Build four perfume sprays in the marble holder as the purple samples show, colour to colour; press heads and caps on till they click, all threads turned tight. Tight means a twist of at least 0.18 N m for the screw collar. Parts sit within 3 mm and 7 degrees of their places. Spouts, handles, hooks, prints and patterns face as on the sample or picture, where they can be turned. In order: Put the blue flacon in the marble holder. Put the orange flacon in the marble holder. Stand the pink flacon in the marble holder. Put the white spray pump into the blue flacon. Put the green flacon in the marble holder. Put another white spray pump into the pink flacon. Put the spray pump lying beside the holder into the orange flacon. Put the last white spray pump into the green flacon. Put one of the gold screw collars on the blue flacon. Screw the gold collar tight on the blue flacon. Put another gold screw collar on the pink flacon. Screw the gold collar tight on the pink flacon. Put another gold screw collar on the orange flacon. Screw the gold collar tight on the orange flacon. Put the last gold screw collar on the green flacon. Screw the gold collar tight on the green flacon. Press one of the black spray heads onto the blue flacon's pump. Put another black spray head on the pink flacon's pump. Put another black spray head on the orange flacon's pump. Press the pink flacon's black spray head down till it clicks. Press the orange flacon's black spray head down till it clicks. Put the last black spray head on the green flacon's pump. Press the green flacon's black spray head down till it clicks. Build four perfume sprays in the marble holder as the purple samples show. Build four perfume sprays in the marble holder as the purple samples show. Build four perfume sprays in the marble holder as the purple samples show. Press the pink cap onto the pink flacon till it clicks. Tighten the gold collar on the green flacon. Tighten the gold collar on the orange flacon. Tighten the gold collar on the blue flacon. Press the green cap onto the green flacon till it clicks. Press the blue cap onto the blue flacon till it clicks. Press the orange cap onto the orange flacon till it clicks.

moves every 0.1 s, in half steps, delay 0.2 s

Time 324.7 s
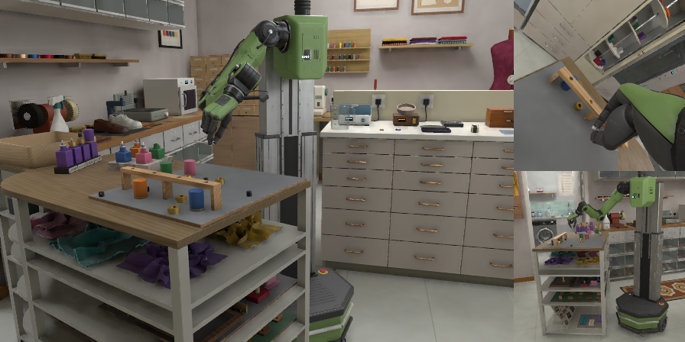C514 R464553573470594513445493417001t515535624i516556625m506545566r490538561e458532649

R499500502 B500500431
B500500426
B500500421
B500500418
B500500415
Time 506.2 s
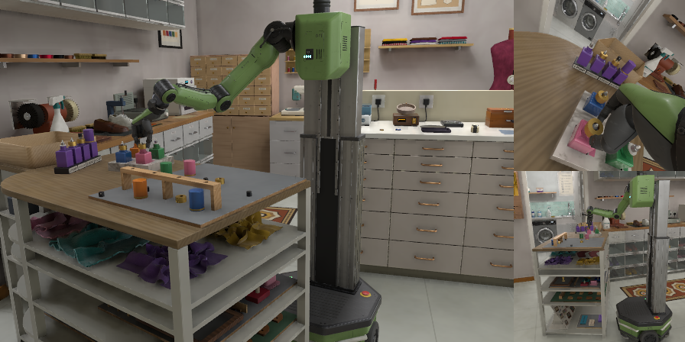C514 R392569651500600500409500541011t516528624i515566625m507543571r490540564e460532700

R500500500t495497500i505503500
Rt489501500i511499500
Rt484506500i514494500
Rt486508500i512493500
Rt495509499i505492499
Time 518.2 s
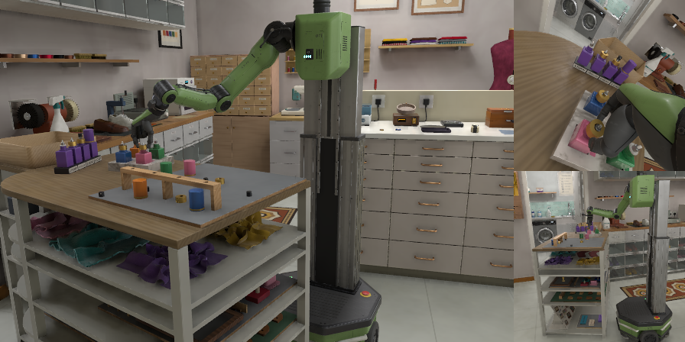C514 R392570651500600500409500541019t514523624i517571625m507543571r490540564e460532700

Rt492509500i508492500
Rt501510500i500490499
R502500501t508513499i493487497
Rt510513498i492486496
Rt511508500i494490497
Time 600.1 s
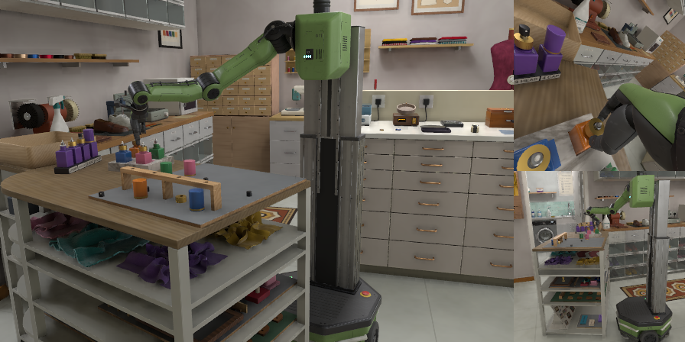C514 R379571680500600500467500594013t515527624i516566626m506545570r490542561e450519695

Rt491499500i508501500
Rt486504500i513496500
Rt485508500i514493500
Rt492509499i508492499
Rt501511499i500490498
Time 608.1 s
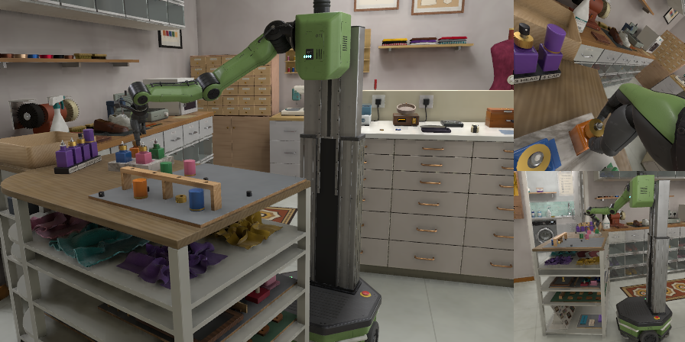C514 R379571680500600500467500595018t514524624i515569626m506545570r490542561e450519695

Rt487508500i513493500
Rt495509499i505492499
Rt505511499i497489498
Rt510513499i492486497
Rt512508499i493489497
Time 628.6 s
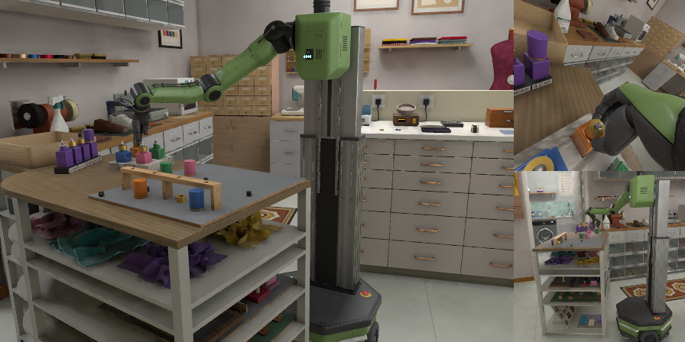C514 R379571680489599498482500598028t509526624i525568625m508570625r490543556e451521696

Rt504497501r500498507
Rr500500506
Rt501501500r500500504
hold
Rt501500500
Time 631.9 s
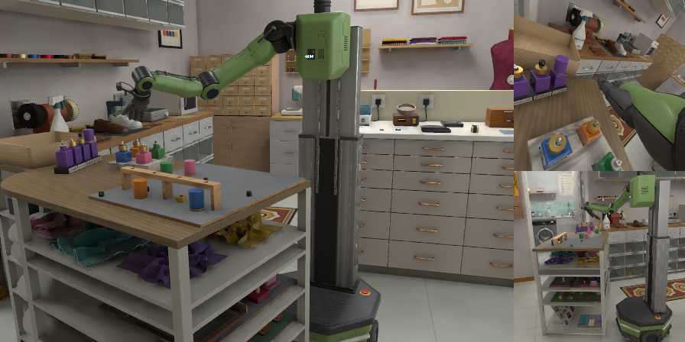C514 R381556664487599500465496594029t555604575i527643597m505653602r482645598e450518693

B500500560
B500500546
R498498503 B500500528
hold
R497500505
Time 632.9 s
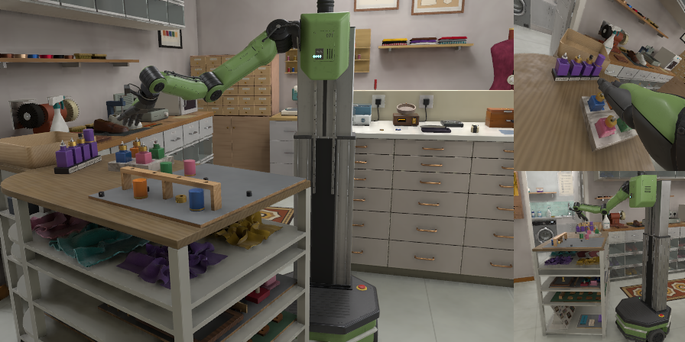C514 R393556626487599497446495584030t555604575i527643597m505653602r483645598e454518667

hold
R502502490498492499500
R507506476498484499500
R514508463497474498500
R519510455497466498500
R522512447496462499500
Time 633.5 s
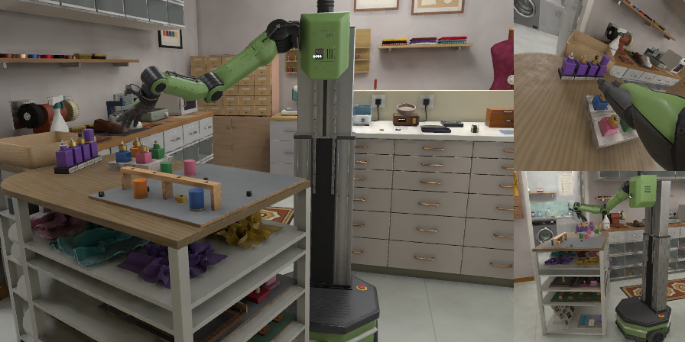C514 R394556623488599496440497580030t555604575i527643597m505653602r483645598e455519666

R526514445496460499500
R528514442496460499500
R533514442496460499500
R534512444496460499500
R539514444497460500500
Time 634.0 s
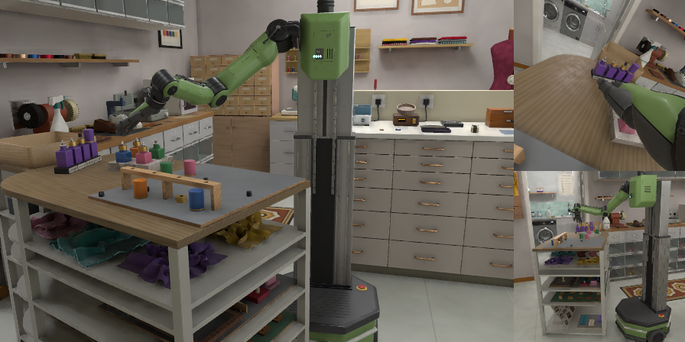C514 R400559609492599489417499556030t555604575i527643597m505653602r483645598e458524666

R542512444497460500500
R546514444497460500500
R548514448496460502500
R553516449496462502500
R554514450496460502500
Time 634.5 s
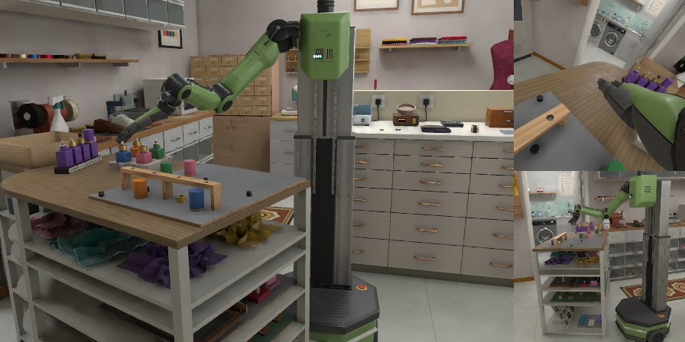C514 R411563595497599485403500523030t555604575i527643597m505653602r483645598e463529665

R558514452496460502500
R561514455495460504500
R564514457495460504500
R567516459497460505500
R571516462495462507500
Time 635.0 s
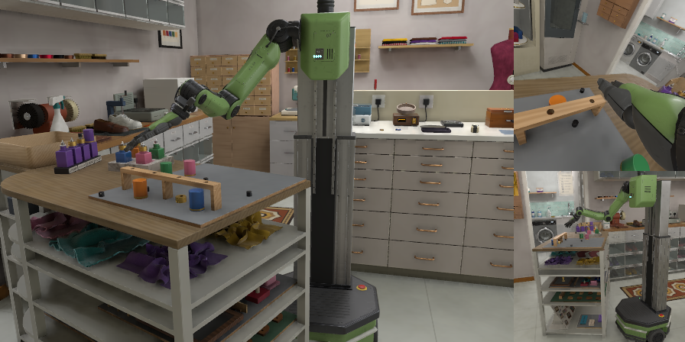C514 R425566583500598481401497488030t555604575i527643597m505653602r483645598e469535666

R574518464494462505500
R576518468494462505500
R577518473494460508500
R579518477494460508500
R581520481493462510500
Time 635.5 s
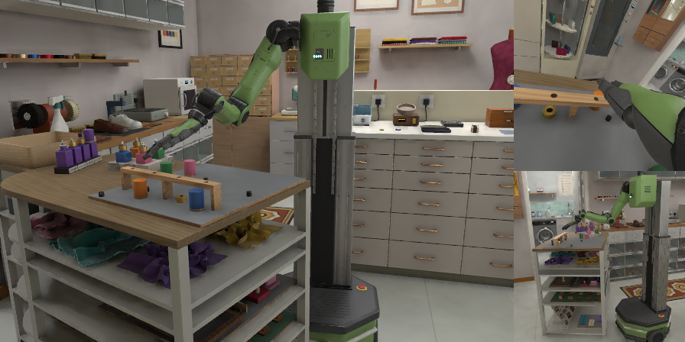C514 R443571574502597477411491455030t555604575i527643597m505653602r483645598e478542668

R582522484493464510500
R576528489494466508500
R565536494494472508500
R544548497495480504500
R526556498497488500500
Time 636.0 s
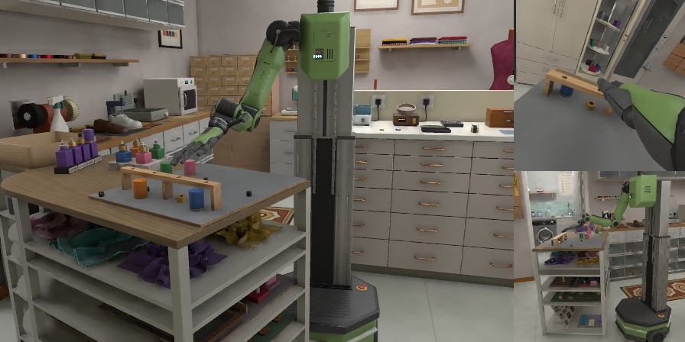C514 R463576570501596473431481430030t555604575i527643597m505653602r483645598e488549672

R511550498498494499500
R504540501500496500500
R502522501
hold
hold
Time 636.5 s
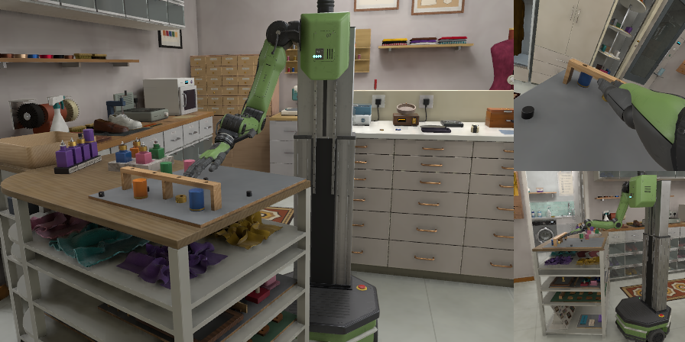C514 R467588570502596471438479424030t555604575i527643597m505653602r483645598e494551675

hold
R494502488
R488508475
R487514469
R488518472
R487520476
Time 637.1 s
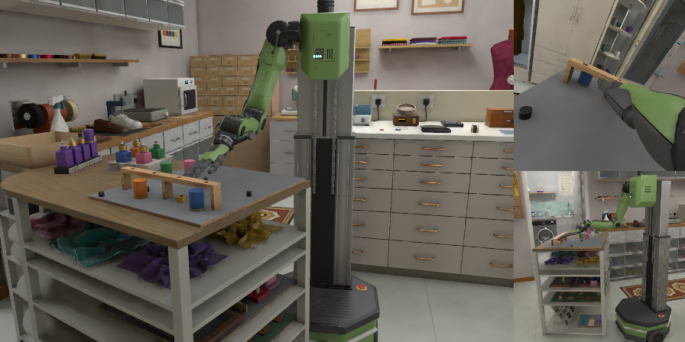C514 R466589568502596471438479425030t555604575i527643597m505653602r483645598e494551673

R489518480
R492514490
R497508498
R499508502
R499506502
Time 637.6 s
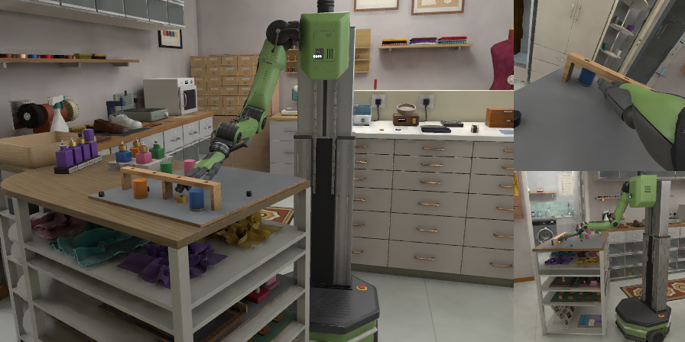C514 R464593562502596471438479425030t555604575i527643597m505653602r483645598e494549666

R500506500
R500506500
R500508500
R502508501
hold
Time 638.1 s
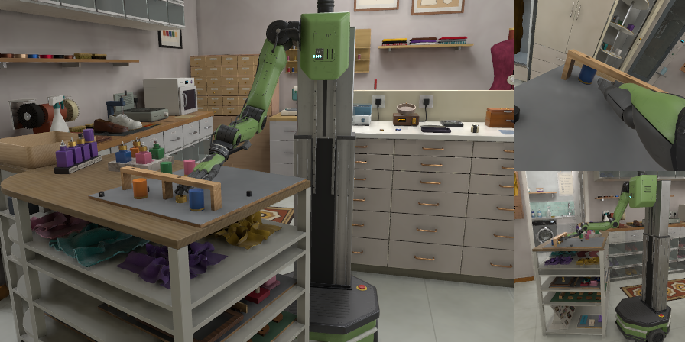C514 R463595562503596471438479425030t555604575i527643597m505653602r483645598e494550666

R500502500500500500500
R500500500
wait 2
R503500502
R507500505500498500500
R510500507
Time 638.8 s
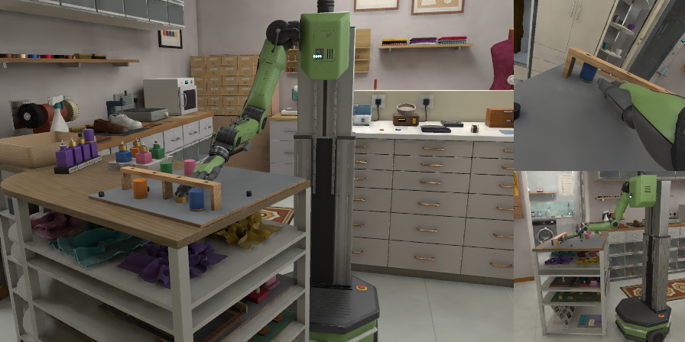C514 R464596562503596471438479424030t555604575i527643597m505653602r483645598e495550666

R511500508
R510500507
R510498507
R510498507
R510500507500500500500
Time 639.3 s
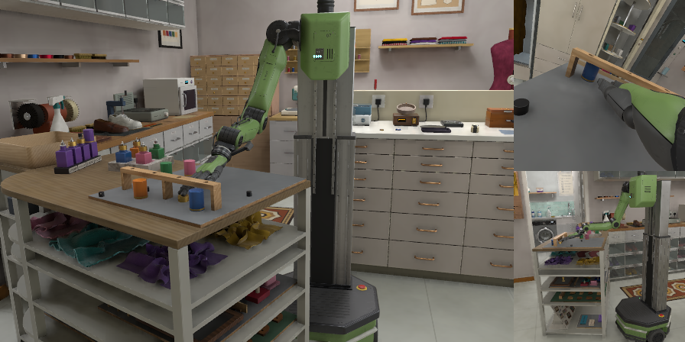C514 R466596564503596471439479424030t555604575i527643597m505653601r483645598e495550668

R510500507
R513500506500500500500m500499502
R513500506501500498500
R510500507m499499502
R510500507
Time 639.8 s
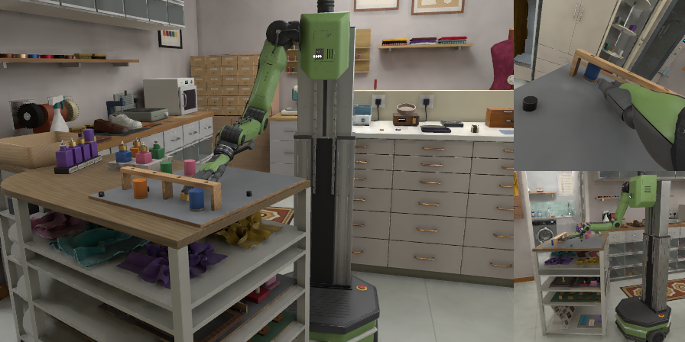C514 R468596566504596471439479423030t555604575i527643597m505654601r483645598e496551671

R513502506500498500500
R513502506
R513502506m500497503
R513500506501500498500
R513502506
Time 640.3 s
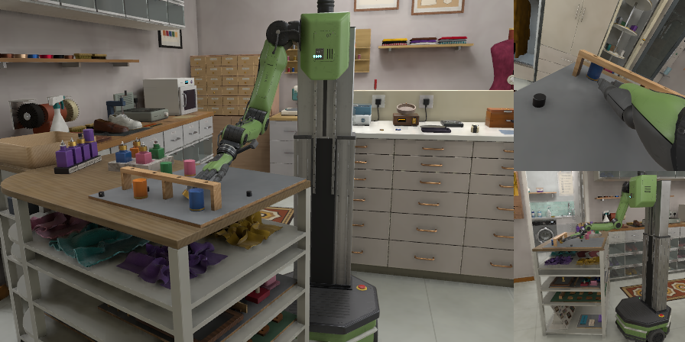C514 R470596567505596471440479423031t555604575i527643597m504655600r483645598e497552673

R511502505501500498500
R511500505
R511498505
R511498505m500501500
R510500507500500500500m500501499
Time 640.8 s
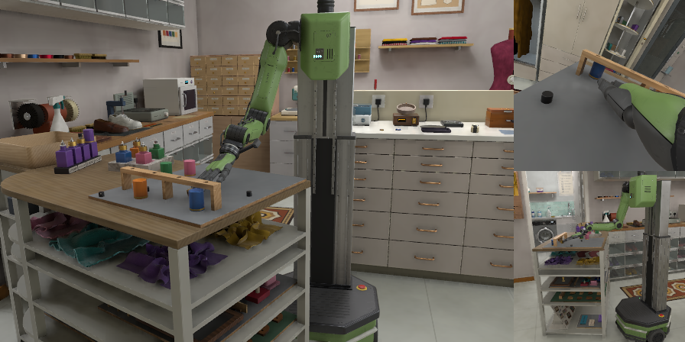C514 R473596569506596471440481422029t555604575i527643597m504652603r483645598e498553675

R511500508
R511500508500500500500m500502498
R510498507m500503496
R505498503500500500500
R503500500
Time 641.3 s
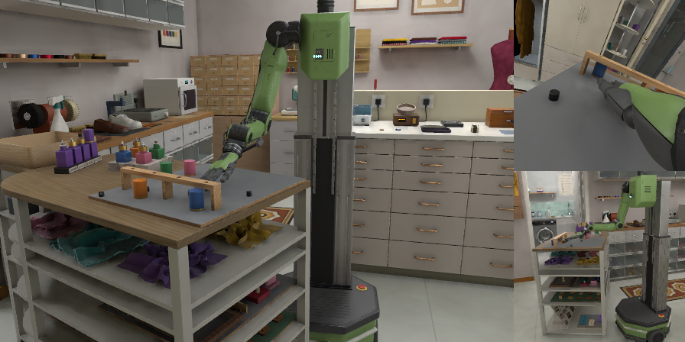C514 R475596571507596472440481422029t555604575i527643597m504651605r483645598e499554677

hold
hold
R500480500m500503497
R500460500500502500500
R500442500
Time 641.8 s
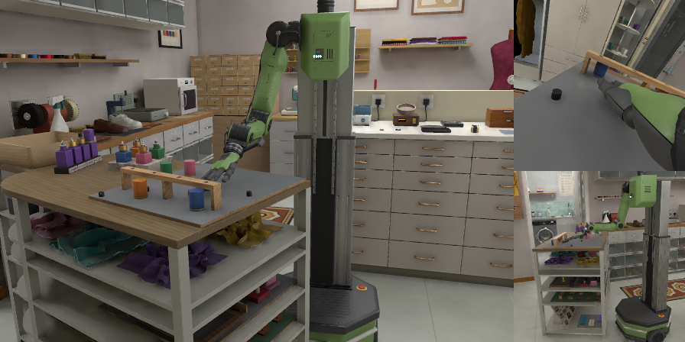C514 R476596571507596472441481422029t555604575i527643597m504651605r483645598e500554677

R501436498500504500500m500502498
R501436498m500501499
R502446501500502500500m500501499
R502468501
R502488501
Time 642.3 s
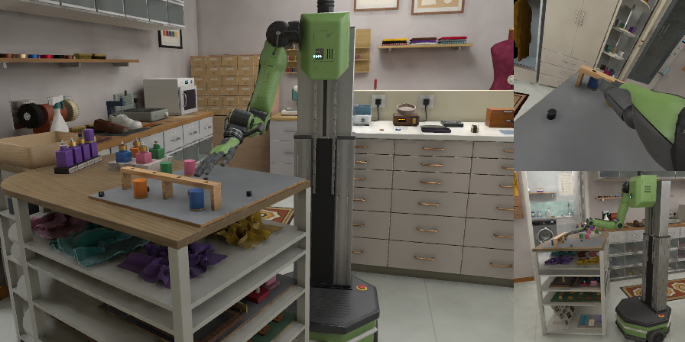C514 R476582571506596471439481423030t555604575i527643597m504655601r483645598e498553676

R500498500
R500500500500500500500
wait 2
Rt503499501i499499502
Rt519481511i496491510m499477518r500492508
Rt521453530i492478520m499427524r502453523
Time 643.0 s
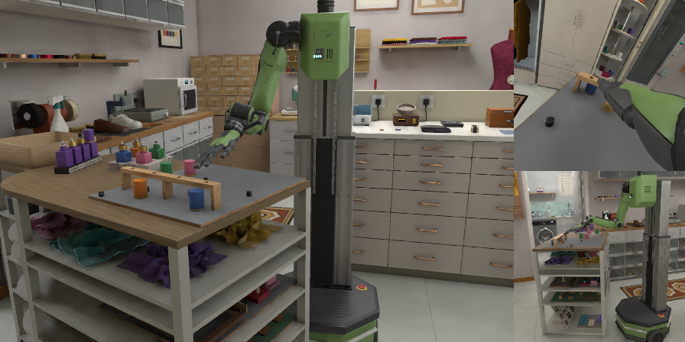C514 R476578571506596471438481424031t555604575i527643597m504655600r483645598e497553676

Rt499426543i491469522m501399490r505410504
Rt456412538i493472516m503423457r507412463
Rt442430519m502466453r506451447
Rt457459502r502488465
Rm500498493
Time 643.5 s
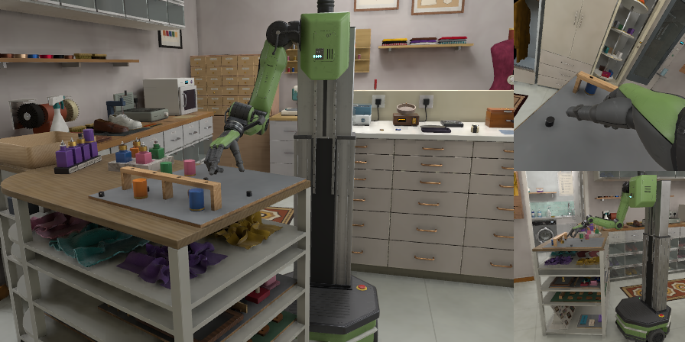C514 R476578571506596471438481424038t560528621i516612621m505551598r488552601e497553676

Rt493495498m500499498
Rr500500499 B500500505
B500500519
R501500498 B500500537
B500500550
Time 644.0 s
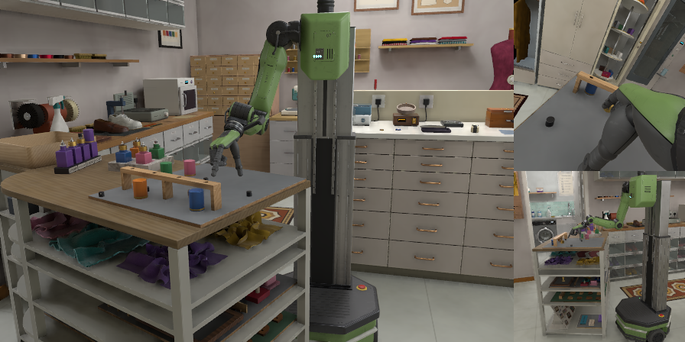C514 R476578571506596471438481424071t516488623i515605624m506543574r490540566e497553676

R504500498 B500500550
B500500538
B500500519
R496500502
R496500502
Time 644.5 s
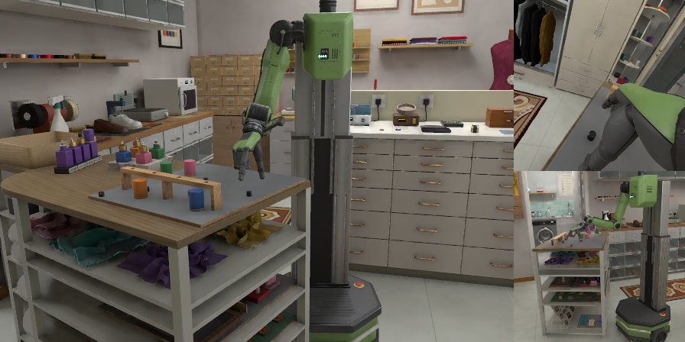C514 R497578559510596473450481415071t515488623i515605624m506543574r490540566e502553666

hold
hold
hold
hold
hold
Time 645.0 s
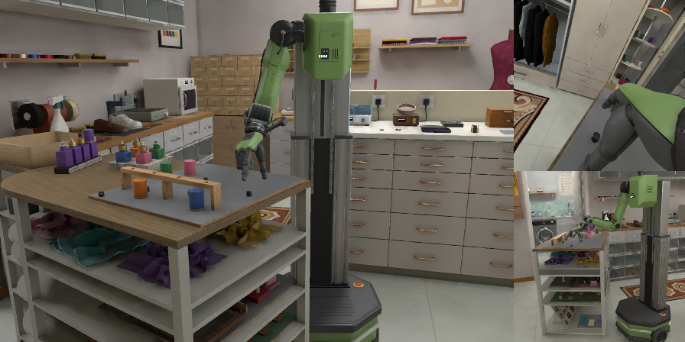C514 R497578559510596472451481415071t515488623i515605624m506543574r490540566e502553666

hold
hold
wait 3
R496500499501496506500t500511502i500495502
R490500498501490513500t500517502i500489502
R482500495500484522500t500515501i500486501
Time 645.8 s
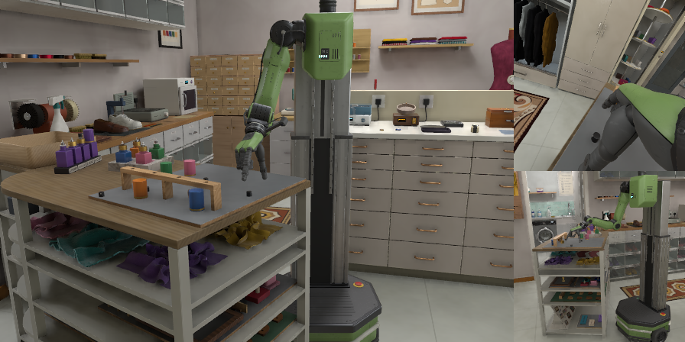C514 R497578559510596472451481415071t515488623i515605624m506543574r490540566e502553666

R477500494499480526500t500511500i500488500
R475498494499478529500t500511500i500490500
R473500496500478532500t500507500i500489500
R472500495502478533500t500505500i500490500
R472500495502478533500t500503500i500496500
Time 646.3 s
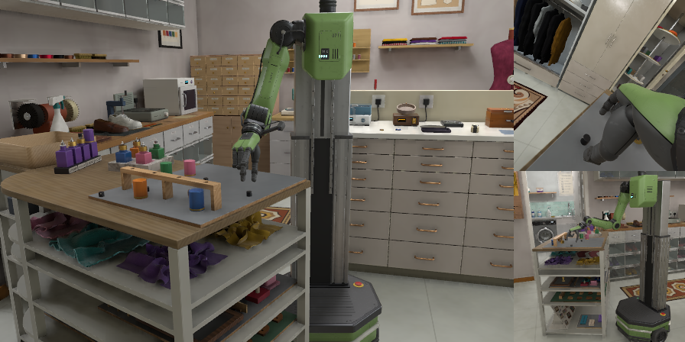C514 R492578558496596473467473409041t515509625i515587626m506543574r490540566e499552666

R472498495502478533500i500498500
R471500497502480533500t500502500
R469500495502480533500t500506499i500491499m500500499r500500499
R471500497503480534500t500501500i500499500m500501500r501500500
R470502498503480534500m500500501r500500501
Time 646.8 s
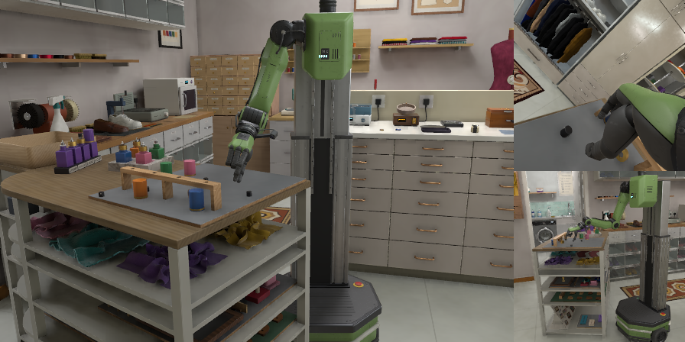C514 R484578556474592471494469405031t515515625i515578626m506543574r490540566e496551666

R470502498503480534500m500500501r500500501
R470500498503480534500
R471500499503480534500
R471502499503482534500
R470502501505482535500
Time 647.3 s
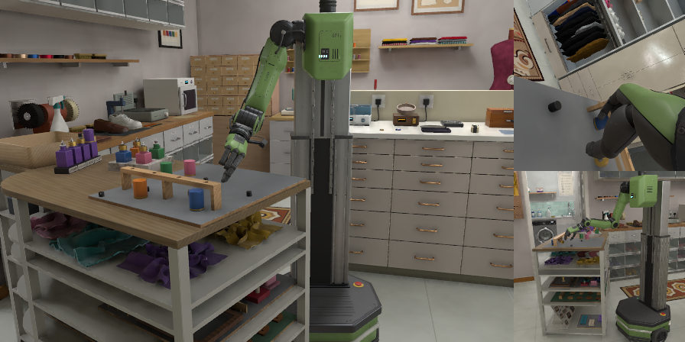C514 R475578556453582467520473406029t515516625i515577626m506543574r490540567e492550667

R471502499505482535500
R473506501504484532500
R474508502504484529500
R477510501505486528500
R480512501506488523500
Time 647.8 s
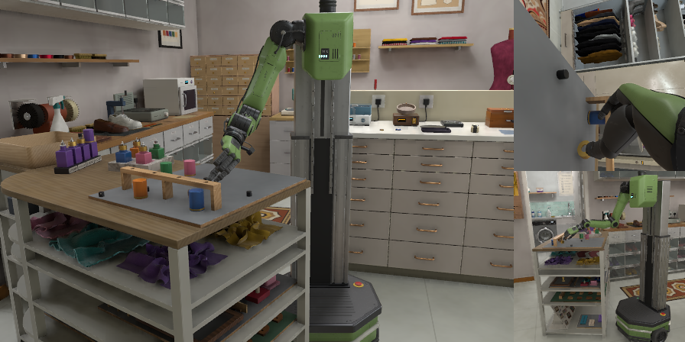C514 R467578555437567461541486410029t515516625i515577626m506543574r490540567e489549668

R484514501503490519500
R489514502502492514500
R492510501502494511500
R496506499
hold
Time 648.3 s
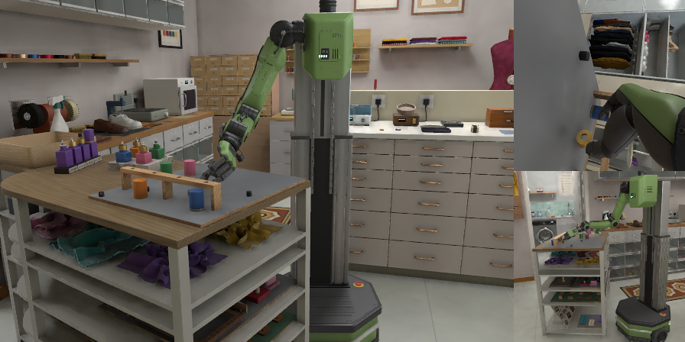C514 R462581556429555456552498414029t515516625i515577626m506543574r490540567e488548669

hold
hold
R495504497
R489508492
R485512487499500502500
R483512486499500502500
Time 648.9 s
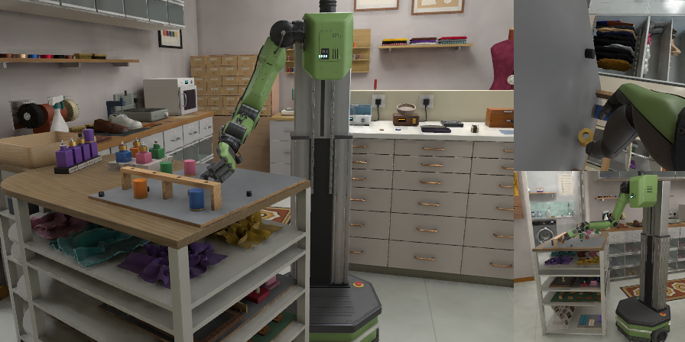C514 R461582555428553455553500415029t515516625i515577626m506543574r490540567e488548669

R484512489499502502500
R482512490
R482512490
R484510489
R487510491499502502500
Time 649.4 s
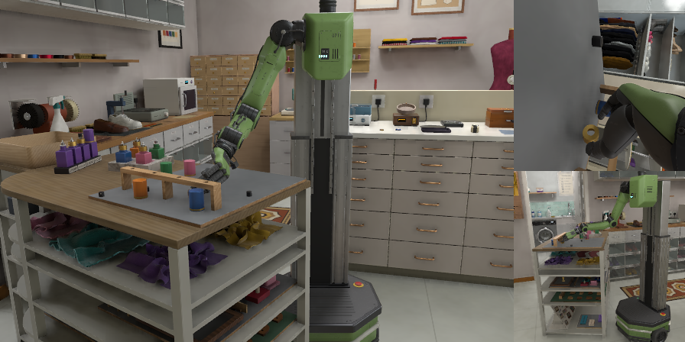C514 R457585552427552456552500415029t515516625i515577626m506543574r490540567e488547665

R489508492
hold
hold
hold
Rt500510500i500491500
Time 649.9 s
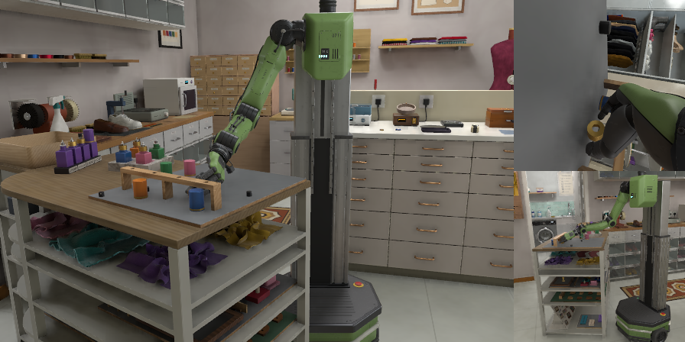C514 R454587550426551456551500414029t515516625i515577626m506543574r490540567e488547662

Rt500513500i500488500
Rt500513500i500487500
Rt500503499i500496499r500500499
R500500500t500506498i501492498m500500498r500500498
Rt501512496i502488496m500500497r500500497
Rt501513496i502488496m500500497r500500497
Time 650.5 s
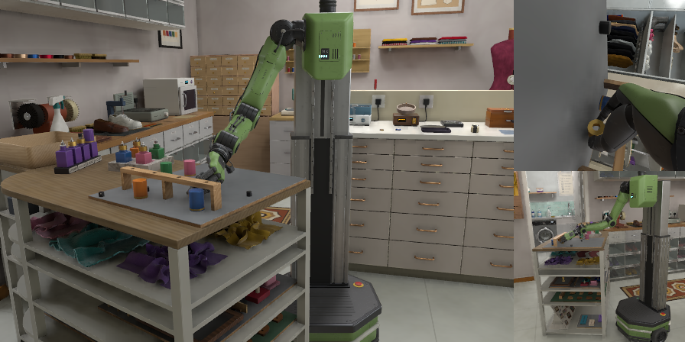C514 R454587550426551456551500414014t515526625i515567626m506543574r490540566e488547662

Rt501514496i502487496m500500497r500500497
Rm500500497r500500497
Rt501513497m500500497r500500497
Rm500500497r500500497
R507496505500502497500
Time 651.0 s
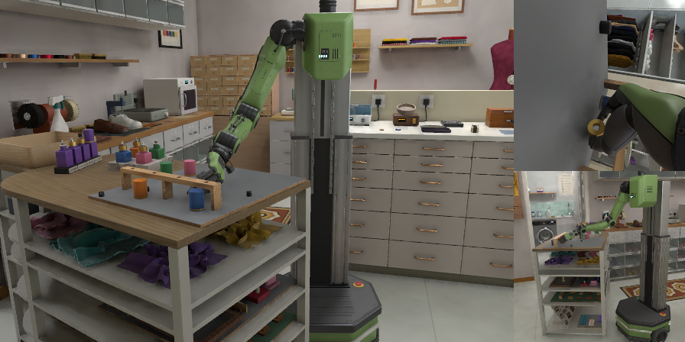C514 R454587550426551456551500414013t515527624i516566625m506544570r490540562e488547662

R519486511500502493500m500500497r500501497
R526480518500506486500
R528476519499512477500m500500497
R522478518496516471500m500501498r500501499
R514482512493518468500
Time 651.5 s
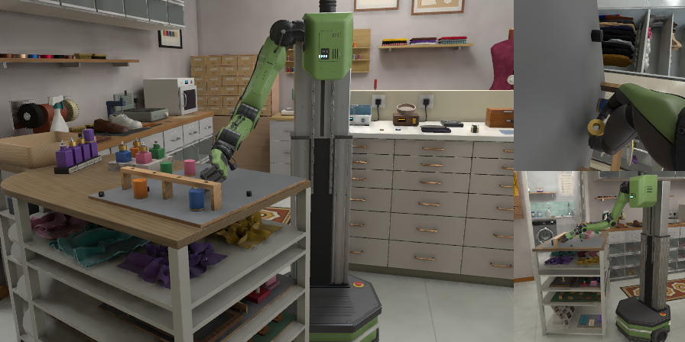C514 R457585552428555457549497413013t515527624i516566625m506544565r490541557e488547664

R506490509494520467500
R503494507494522467500
R501492506493522468500
R501492506493522468500
R501494506493524468500
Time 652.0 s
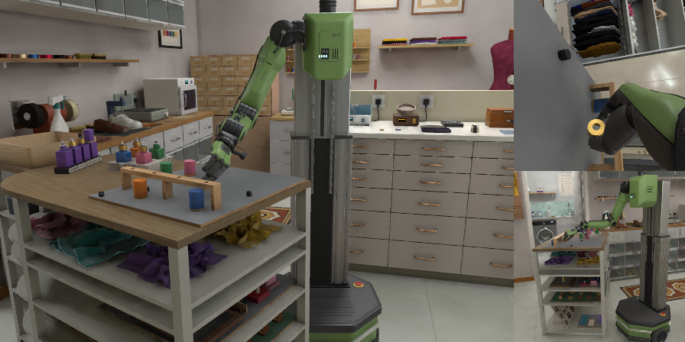C514 R461582556439572466531482407014t515527624i516566625m506545563r490542556e486547667

R501496506493524468500
R501496506493524468500
R501496506493524468500
R501494506492524470500
R500494507492524470500
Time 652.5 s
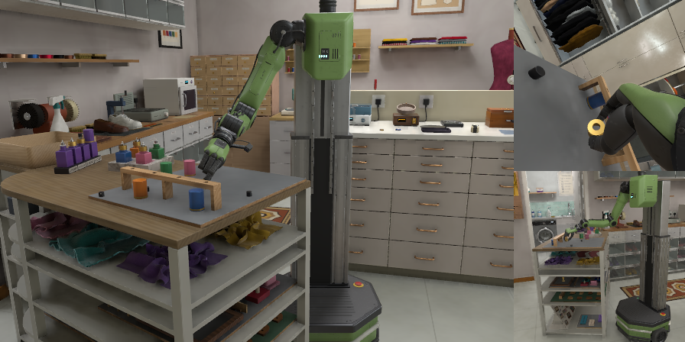C514 R461581557455585472505471405014t515527624i516566625m506545563r490542556e484546667

R500496507492524470500
R500496507492526470500
R501496506492526470500
R501496506492526470500
R498498506492526473500
